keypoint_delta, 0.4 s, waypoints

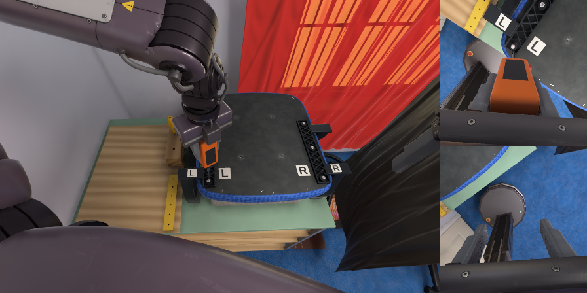R 287 239 121, 0 100 1, 89 1 -45, 69. L -34 398 270, 0 100 0, 85 0 53, 42. Base. Head 17 55. Camera 845, 0 82 57, 100 0 0

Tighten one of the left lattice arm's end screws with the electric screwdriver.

R499500500501500499501499499 L502512497492501496510501506 B500500500
